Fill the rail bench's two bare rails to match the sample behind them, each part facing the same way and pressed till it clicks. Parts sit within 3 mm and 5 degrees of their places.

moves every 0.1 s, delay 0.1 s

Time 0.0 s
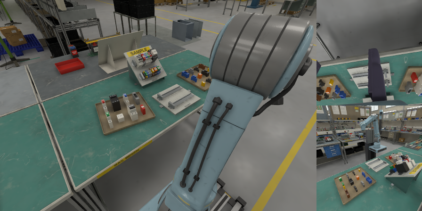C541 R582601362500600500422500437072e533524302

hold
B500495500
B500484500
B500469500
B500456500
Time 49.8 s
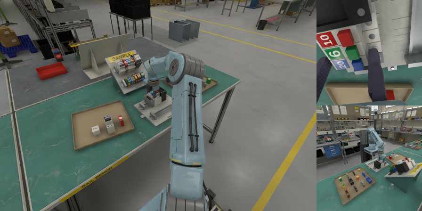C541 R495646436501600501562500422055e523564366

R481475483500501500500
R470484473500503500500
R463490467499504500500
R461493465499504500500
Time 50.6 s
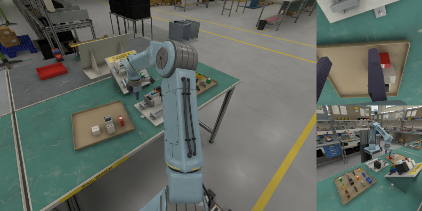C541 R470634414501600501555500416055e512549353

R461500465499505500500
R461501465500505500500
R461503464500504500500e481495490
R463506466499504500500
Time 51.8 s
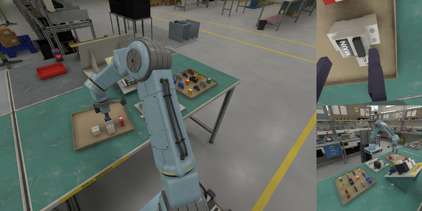C541 R438642385500600500544500410055e494546346

R500501500
R500505500
R500510500500501500500
R500519500
R500524500
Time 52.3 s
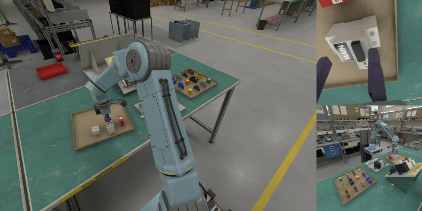C541 R438645385500600500544500410055e493547347

R500518501
R500507501500500500482
R500502501
R500501502
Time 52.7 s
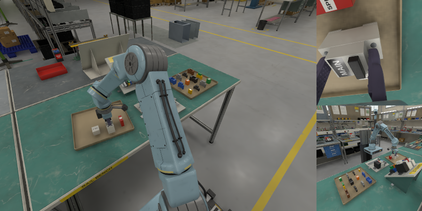C541 R438651385500600500544500410049e491550349

R500501501
hold
hold
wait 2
R500493500
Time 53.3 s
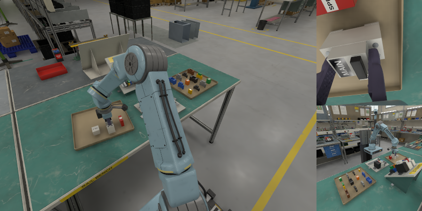C541 R438651386500600500544500410044e491550350

R501485501
R506473506
R514465514500499500500
R524465523500497500500
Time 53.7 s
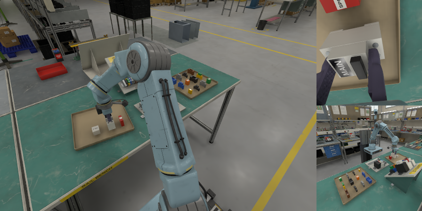C541 R440643387500600500544500410044e494548348

R532472530500495500500
R536479535500494500500
R538483537500494500500
R539487537500493500500
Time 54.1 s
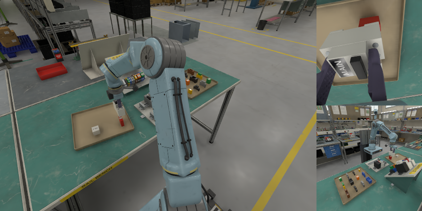C541 R454631401500600500551500414045e503545347

R538491537500493499500
R538497537500493499500e520513516
R538504536501494500500
R535512532501496500500
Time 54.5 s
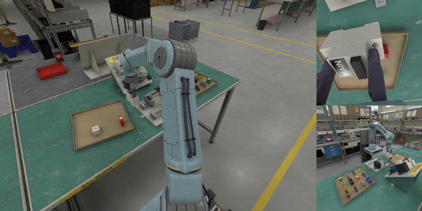C541 R471629417501600500560499420045e512548352

R528518525500497500500
R521522519500498500500
R516521513
R509516507
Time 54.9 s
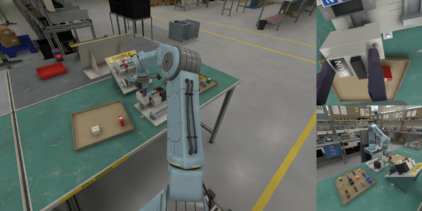C541 R482637427501600500562499422044e517556359

R505511504
hold
R501501501
R500499500
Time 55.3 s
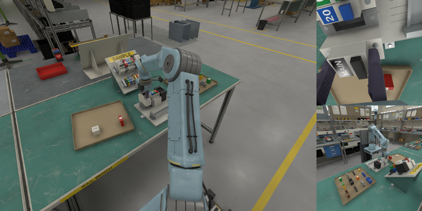C541 R484641428501600500562500422044e519558362

hold
hold
R501501501501500500500
R502502502
R502504501
